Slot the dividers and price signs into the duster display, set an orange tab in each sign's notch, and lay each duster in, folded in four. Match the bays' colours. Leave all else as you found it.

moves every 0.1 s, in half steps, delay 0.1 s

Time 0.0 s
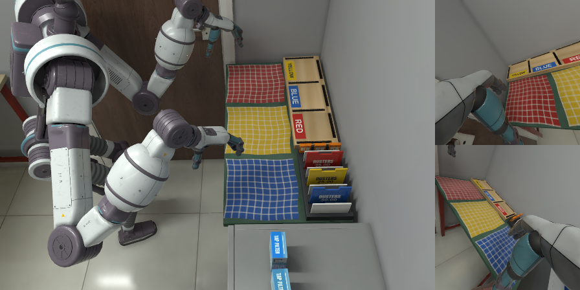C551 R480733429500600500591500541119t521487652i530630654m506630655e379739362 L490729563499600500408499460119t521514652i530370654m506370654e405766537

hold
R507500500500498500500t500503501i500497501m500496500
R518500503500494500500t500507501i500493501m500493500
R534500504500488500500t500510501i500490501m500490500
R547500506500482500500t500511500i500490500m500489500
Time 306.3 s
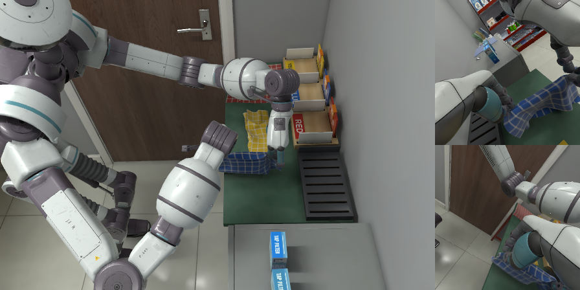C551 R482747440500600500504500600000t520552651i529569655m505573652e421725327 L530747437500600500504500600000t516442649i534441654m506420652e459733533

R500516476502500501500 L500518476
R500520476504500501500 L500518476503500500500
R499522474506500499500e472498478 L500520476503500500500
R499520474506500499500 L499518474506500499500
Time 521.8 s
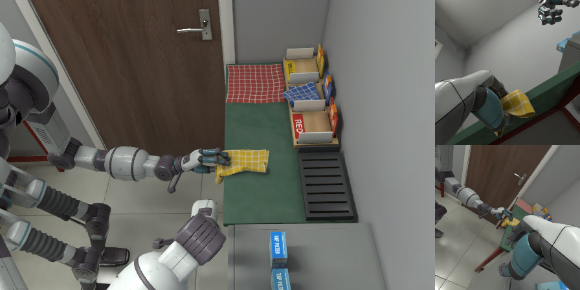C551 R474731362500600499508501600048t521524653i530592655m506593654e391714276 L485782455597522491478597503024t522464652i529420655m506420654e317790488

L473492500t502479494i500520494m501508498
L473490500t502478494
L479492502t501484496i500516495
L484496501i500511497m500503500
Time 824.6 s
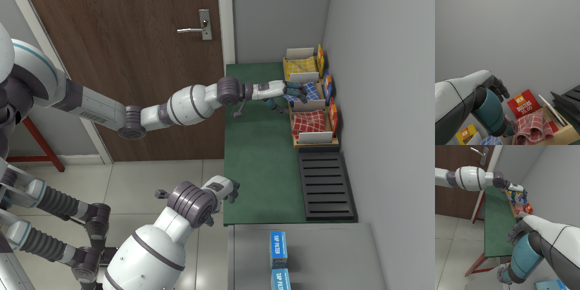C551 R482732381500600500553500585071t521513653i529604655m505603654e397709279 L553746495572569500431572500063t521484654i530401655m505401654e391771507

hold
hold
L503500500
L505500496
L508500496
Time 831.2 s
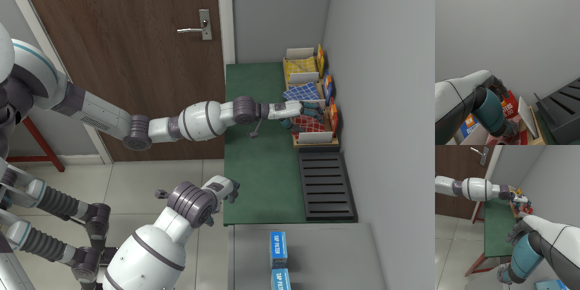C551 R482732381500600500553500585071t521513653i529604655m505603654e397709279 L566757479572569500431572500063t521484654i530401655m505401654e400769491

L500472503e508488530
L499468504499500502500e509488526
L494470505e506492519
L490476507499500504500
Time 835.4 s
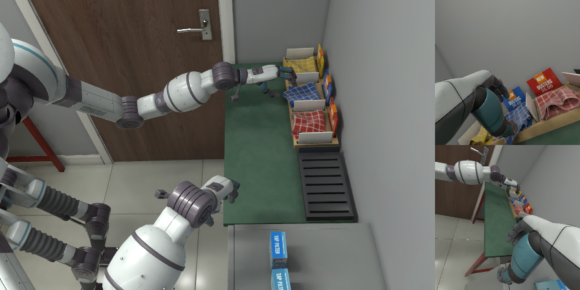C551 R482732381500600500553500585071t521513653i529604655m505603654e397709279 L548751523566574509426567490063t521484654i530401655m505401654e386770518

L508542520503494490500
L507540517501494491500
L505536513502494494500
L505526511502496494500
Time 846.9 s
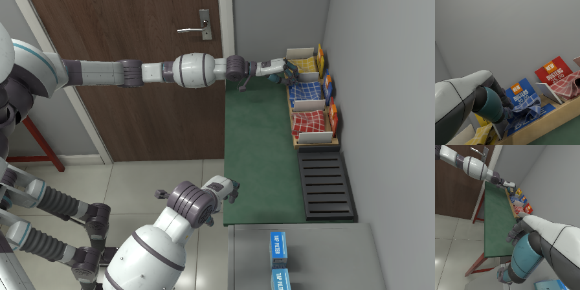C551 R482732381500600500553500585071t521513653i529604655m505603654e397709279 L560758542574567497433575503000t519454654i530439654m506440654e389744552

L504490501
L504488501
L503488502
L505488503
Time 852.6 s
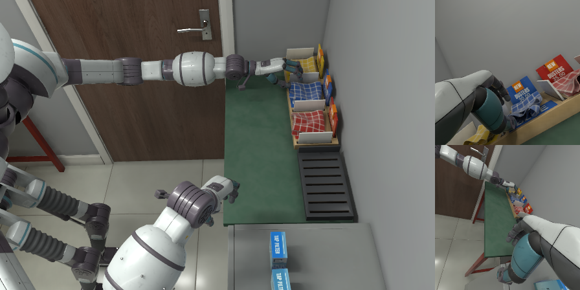C551 R482732381500600500553500585071t521513653i529604655m505603654e397710279 L559760545574567497433574502041t521473653i530411654m506412654e389742553

L492502501
L492500501
L492498501
L490500500
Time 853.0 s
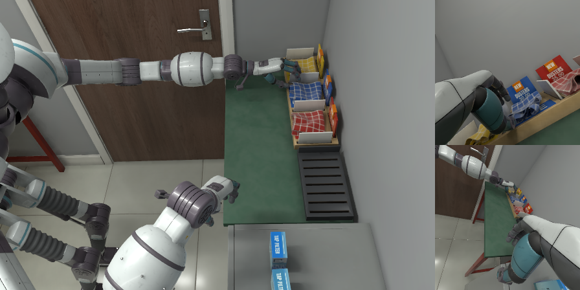C551 R482732381500600500553500585071t521513653i529604655m505603654e397709279 L557760545574567497433574502041t521473653i530411654m506412654e387743554

L490502500
L490502500
L493500500
L493498500
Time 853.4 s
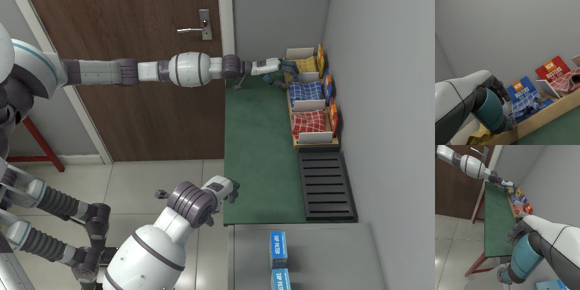C551 R482732381500600500553500585071t521513653i529604655m505603654e397710279 L555760545574567497433574502041t521473653i530411654m506412654e385744554

hold
L497500500
hold
hold
L486492492502500501500
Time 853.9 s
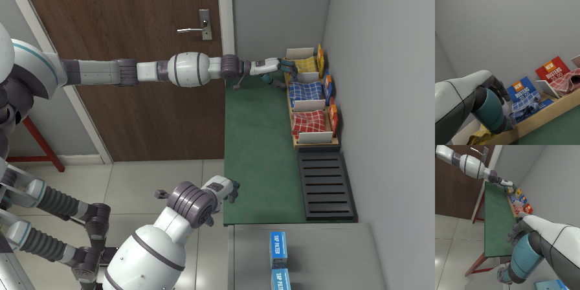C551 R482732381500600500553500585071t521513653i529604655m505603654e397709279 L555760545574567497433574502041t521473653i530411654m506412654e383745555

L472480488502498504500
L466470483501496508500
L468464480501494513500
L473460476501494516500
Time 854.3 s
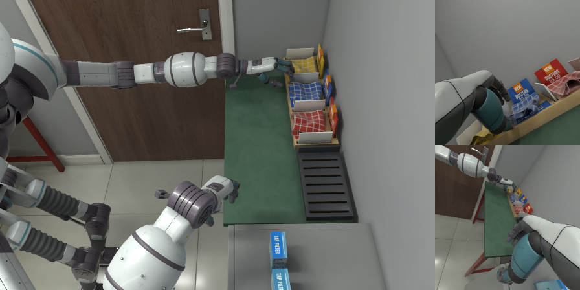C551 R482732381500600500553500585071t521513653i529604655m505603654e397710279 L550756543572569498431572502041t521473653i530411654m506412654e379748554

L477458474500496517500
L479458475500496517500
L481464479500496517500
L486476482500496514500
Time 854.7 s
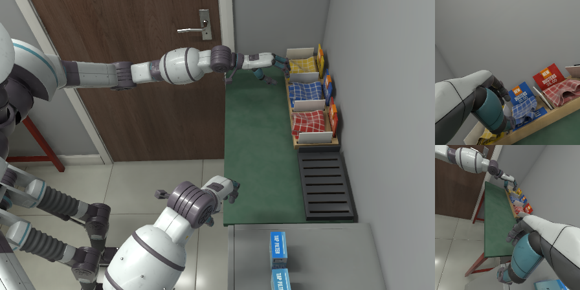C551 R482732381500600500553500585071t521513653i529604655m505603654e397709279 L544748537563578501422563499041t521473653i530411654m506412654e379748554

L491482489500498510500
hold
L500496500
hold
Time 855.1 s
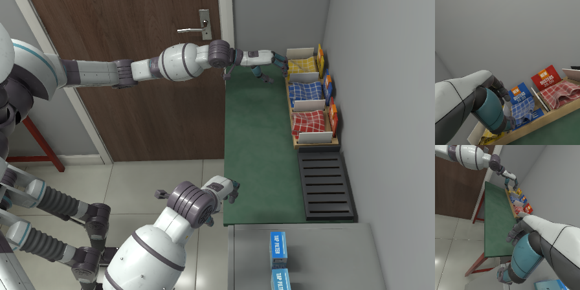C551 R482732381500600500553500585071t521513653i529604655m505603654e397709279 L541744535557582502418557498041t521473653i530411654m506412654e381746555

hold
L496498492t500504500i500496500m500496500
L490496486500498500500t500507500i500493500m500492500
L485492477500496500500t500510500i500490500m500489500
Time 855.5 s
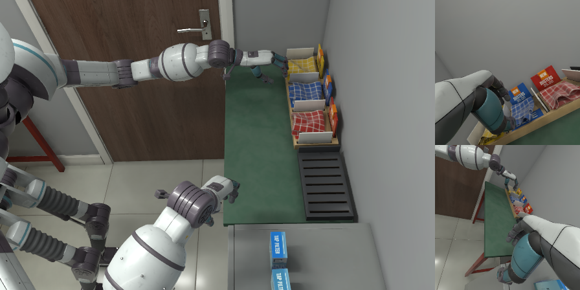C551 R482732381500600500553500585071t521513653i529604655m505603654e397709279 L541744534557582502418557498044t521475653i530409655m506410654e381747555

L480490469499496502500t500511500i500489500m500489500
L475490463500496503500t500511500i500489500m500489500
L472488460500494503500t500512500i500489500m500489500
L470486456499494502500t500512500i500489500m500489500
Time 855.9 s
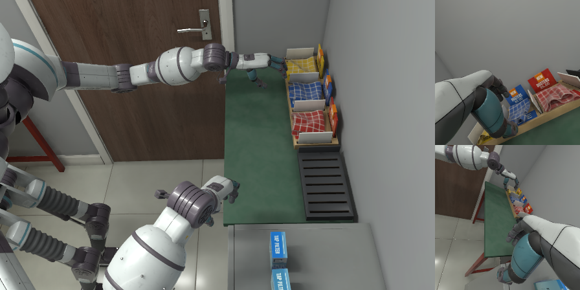C551 R482732381500600500553500585071t521513653i529604655m505603654e397709279 L536742527556583503417556495071t521488653i530396655m506396654e379750552

L470486456499496502500t500512500i500489500m500489500
L470488456500496503500t500509500i500491500m500491500
L470488456500494503500i500495500
L471486455500494503500m500498500
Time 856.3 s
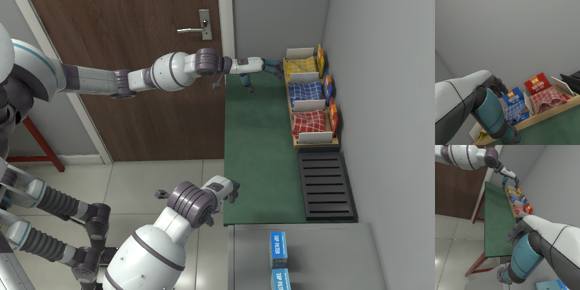C551 R482732381500600500553500585071t521513653i529604655m505603654e397709279 L529739518555583505417555492098t521501653i530383655m506383654e378755548

L471486458500496503500
L471486458499496504500
L470488456499494504500
L471486458499494502500
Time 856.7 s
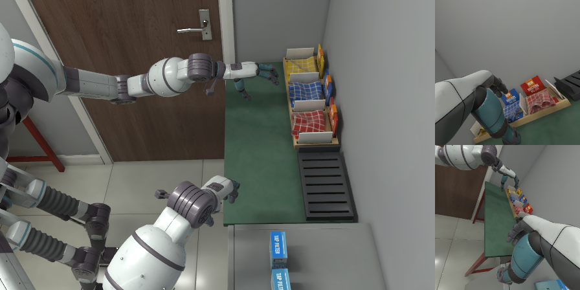C551 R482732381500600500553500585071t521513653i529604655m505603654e397709279 L523736508553585507416553488100t521502653i530382655m506382654e379758543

L471488455499496502500e506510482
L470486456500496503500
L471486458500494503500
L471488458500494503500
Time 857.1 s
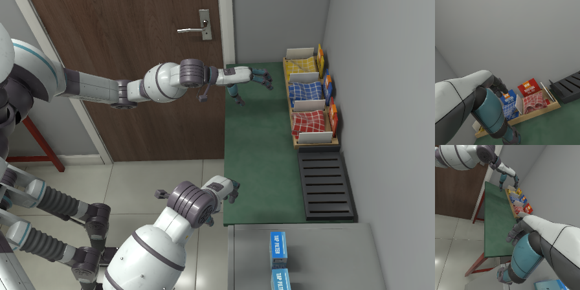C551 R482732381500600499553500585071t521513653i529604655m505603654e397709279 L517733499552585509416552485100t521502653i530382655m506382654e380761539

L471488458500494503500
L473488461500496503500
L477490467500496503500
L483492476
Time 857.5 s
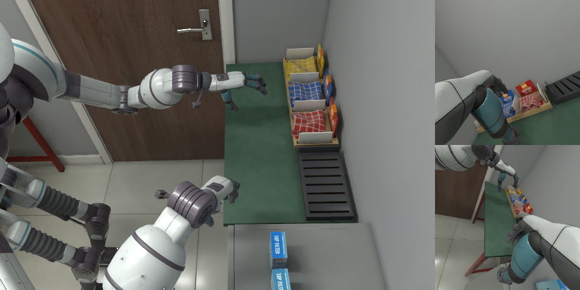C551 R482732381500600500553500585071t521513653i529604655m505603654e397709279 L511731490550586511416551482100t521502653i530382655m506382654e382764533

L488496482499498502500
L494498491
hold
hold
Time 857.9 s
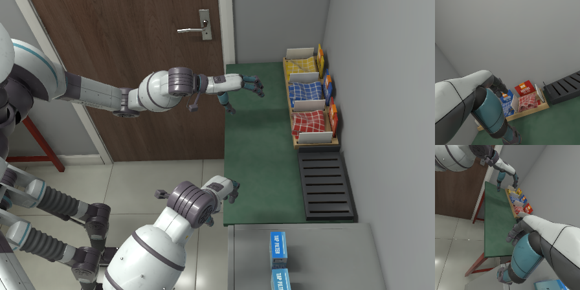C551 R482732381500600500553500585071t521513653i529604655m505603654e397709279 L508730487549586511416551481100t521502653i530382655m506382654e383765530

hold
hold
hold
hold
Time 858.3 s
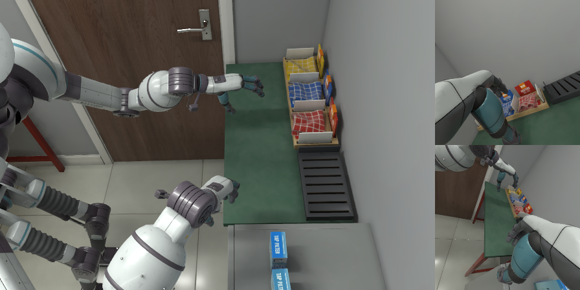C551 R482732381500600500553500585071t521513653i529604655m505603654e397709279 L508730487549586511416550481100t521502653i530382655m506382654e383765530

hold
hold
hold
hold
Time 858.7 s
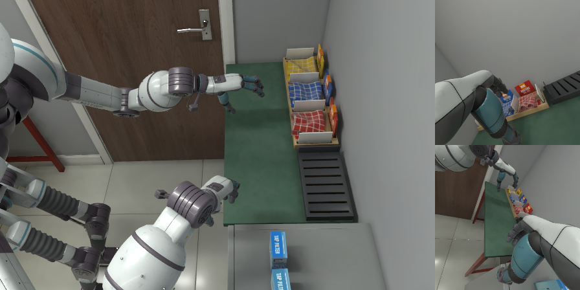C551 R482732381500600500553500585071t521513653i529604655m505603654e397709279 L508730487549586511416550481100t521502653i530382655m506382654e383765530

done
